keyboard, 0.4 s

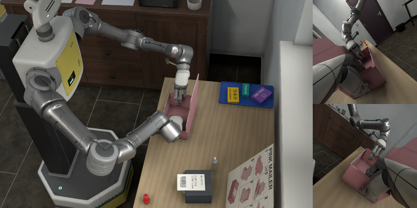R -12 1480 1095, 2 99 15, 20 -15 97, 4, tips 16 36 134, 24 56 135, 7 55 133, -11 47 60. L 24 1474 1296, 0 96 -28, 14 27 95, 25, tips 16 -36 132, 25 -87 136, 7 -68 137, -12 -47 63. Base. Camera 2259, -5 76 65, 100 6 0

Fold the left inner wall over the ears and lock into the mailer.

R> x3 L> f5 s2 i4 x21 thumb 1 -4 -2 index 0 2 -1 middle 0 3 -1 ring 0 -1 -1
